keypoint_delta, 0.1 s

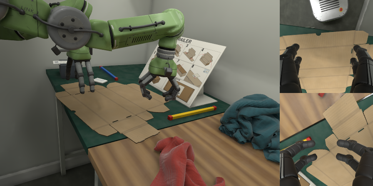R 87 283 655, -6 100 0, -99 -6 -11, 46, tips 18 -31 131, 18 31 131, -18 31 131, -18 -31 131. L -203 269 711, -1 100 0, -60 -1 80, 126, tips 18 74 147, 18 -74 147, -18 -74 147, -18 74 147. Base. Camera 371, 4 38 93, 100 -9 0

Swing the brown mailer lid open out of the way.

R499499501495501499504501500t500500500i500500500m500500500r500500500 L499500501500500499500500499 B538495537
